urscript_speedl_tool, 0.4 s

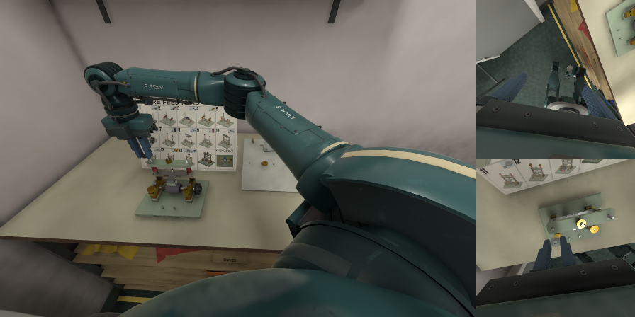R -286 299 381, 0 100 0, 100 0 -5, 18. L -316 168 1, 0 100 0, 74 0 67, 110. Base. Head -42 40. Camera 1333, 0 64 77, 100 0 0

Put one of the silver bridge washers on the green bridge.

speedl(in_tool([0.002, -0.005, 0.014, 0.00, 0.00, 0.00]), a=5) # right
rq_move(255) # right
speedl(in_tool([0.000, 0.000, 0.000, 0.00, 0.00, 0.00]), a=5) # left
rq_move(0) # left
set_base([0.000, 0.000, 0.000])
set_head([0.00, 0.00])
